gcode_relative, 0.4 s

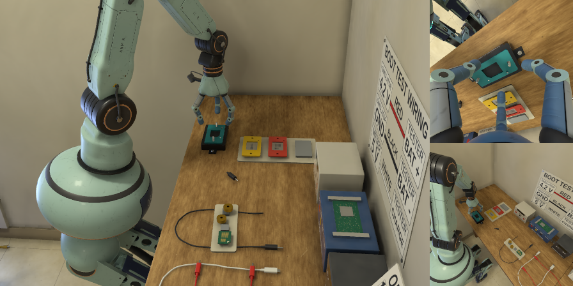R 239 189 70, 1 -1 -100, 91 42 0, 80, tips 0 -48 146, 41 24 146, -42 24 146. Camera 324 -1143 811, -6 85 -53, 100 4 -4

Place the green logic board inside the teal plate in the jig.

G91 G1 X0.0 Y0.0 Z0.0 A0.0 B0.0 C0.0 S111.5
M100 (thumb) 0.0 -19.2 2.7
M100 (index) 18.6 11.2 2.2
M100 (middle) -18.6 10.5 2.1
